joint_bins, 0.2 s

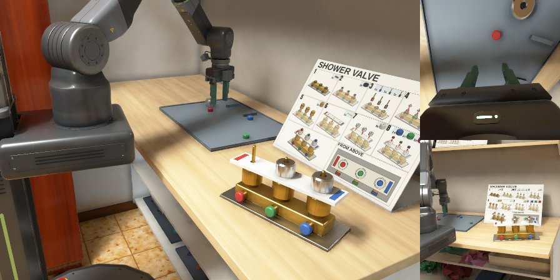R joints -36 58 77 -1 46 100, 551 279 876, 0 -1 -100, 89 45 -1, 55. Torso joints 539. Base. Camera 53 -951 1258, 33 86 -38, 94 -34 2

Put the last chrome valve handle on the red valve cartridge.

116 139 105 128 141 140 127 128 128 128 128
